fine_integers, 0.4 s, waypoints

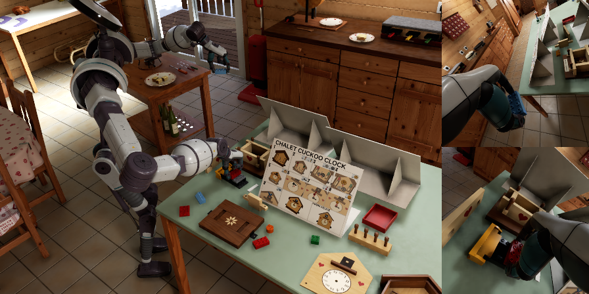R 560 -260 52, -1 -3 -100, 80 61 -2, 36, tips 22 19 153, 22 96 155, 9 55 78. L 574 298 352, 1 0 -100, -97 26 -1, 34, tips 21 -24 153, 21 -101 155, 8 -56 78. Base. Camera 446 -1797 1295, 3 82 -58, 99 -10 -9
55992,-26040,5237,13919,28113,-433,3644,2181,1871,15324,2189,9561,15457,889,5549,7835,57389,29807,35240,-19037,24876,-103,3416,2134,-2383,15307,2120,-10076,15458,841,-5601,7847,0,0,0

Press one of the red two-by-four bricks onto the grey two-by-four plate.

56001,-26067,4295,13915,28110,-439,2115,2459,5668,14427,2716,5890,14509,889,5552,7826,57408,29824,35239,-19035,24876,-104,1876,2382,-5877,14318,2665,-6411,14674,843,-5538,7906,3,-1,0
